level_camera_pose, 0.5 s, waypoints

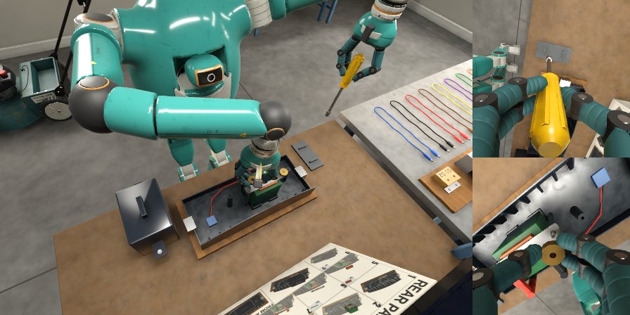R 78 554 298, -3 100 0, -100 -3 9, 15, tips 0 -17 145, 12 13 146, -12 17 146. L 331 378 535, 0 100 0, 61 0 -79, 13, tips 0 16 145, 12 -12 145, -12 -16 146. Base. Camera 742, 5 83 55, 100 -6 0
R520638325497600500400497509015t500500500i500500500m500500500 L583595384500600500561500421013t500500500i500500500m500500500 B500500500

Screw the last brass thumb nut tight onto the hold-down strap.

R519641324497600500400497509001t500505499i500497499m500495498 L583594384500600500561500421000t500480491i500511495m500520491
